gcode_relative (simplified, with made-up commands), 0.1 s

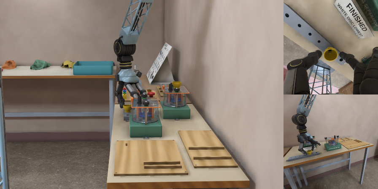R 535 175 49, 3 -7 -100, 42 -90 8, 55, tips 0 -40 176, 30 124 157, 0 38 178, -30 125 157. Camera 5 -1648 484, 31 93 -20, 95 -31 0

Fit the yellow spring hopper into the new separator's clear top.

G91 G1 X0.0 Y0.0 Z0.0 A0.0 B0.0 C0.0 S54.6
M100 (thumb) 0.0 1.1 0.0
M100 (middle) 0.0 -1.7 0.1
